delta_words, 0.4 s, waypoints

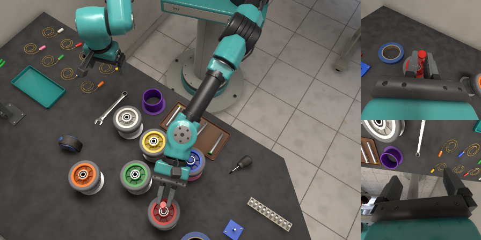R -230 816 578, 0 100 0, -97 0 26, 94. L -36 855 155, -24 38 -89, -96 0 26, 17. Camera 1032, 1 91 42, 100 -1 0

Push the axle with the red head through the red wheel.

L left 1 down 2 near 1 tipnear 1 close 3
